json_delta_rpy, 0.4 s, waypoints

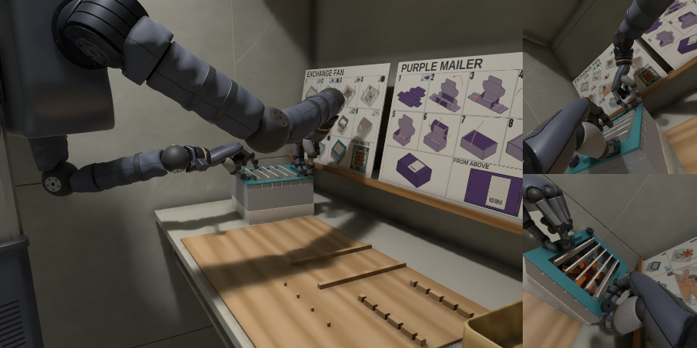R 647 -185 942, 0 -1 -100, 39 92 -1, 23, tips 15 28 124, 24 66 125, 6 66 125, -10 40 65, -22 39 59. L 523 -83 946, 70 -21 -69, -66 19 -73, 11, tips 15 -29 125, 15 -66 125, 6 -44 74, -10 -40 66, -21 -40 59. Base. Camera -275 -886 1189, 71 67 -22, 69 -73 -3

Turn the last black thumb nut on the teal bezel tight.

{"right": {"position": {"x": 1.5, "y": 0.4, "z": -0.7}, "rotation": {"roll": 0.5, "pitch": -0.3, "yaw": 10.6}, "grip": 0.05, "thumb": {"thumb_x": 0.7, "thumb_y": 7.7, "thumb_z": -1.3}, "index": {"index_x": -1.0, "index_y": -4.3, "index_z": -0.4}, "middle": {"middle_x": 0.0, "middle_y": -4.7, "middle_z": -1.3}, "ring": {"ring_x": -0.5, "ring_y": 0.5, "ring_z": -0.5}, "little": {"little_x": 0.2, "little_y": 0.0, "little_z": -0.2}}, "left": {"position": {"x": 1.6, "y": 1.4, "z": -9.7}, "rotation": {"roll": 0.4, "pitch": 0.5, "yaw": 0.1}, "grip": 0.32, "thumb": {"thumb_x": -1.7, "thumb_y": 19.4, "thumb_z": 1.6}, "index": {"index_x": -0.3, "index_y": 0.3, "index_z": -0.1}, "middle": {"middle_x": -0.1, "middle_y": -0.1, "middle_z": 0.2}, "ring": {"ring_x": -0.1, "ring_y": -0.1, "ring_z": -0.2}, "little": {"little_x": 0.3, "little_y": 0.0, "little_z": 0.0}}}
